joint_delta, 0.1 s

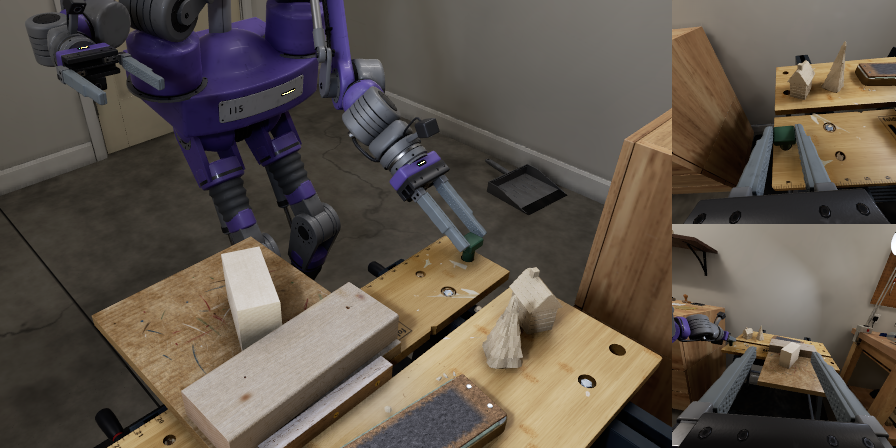R joints 70 14 165 94 73 84, 277 -407 225, 100 6 -7, 6 -100 7, 80. L joints -29 52 130 130 -37 56, 687 -116 38, 86 1 -51, 2 -100 0, 31. Torso joints 281. Camera 1082 -733 567, -61 54 -58, 67 74 -1

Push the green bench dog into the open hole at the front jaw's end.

L501516512501500499470
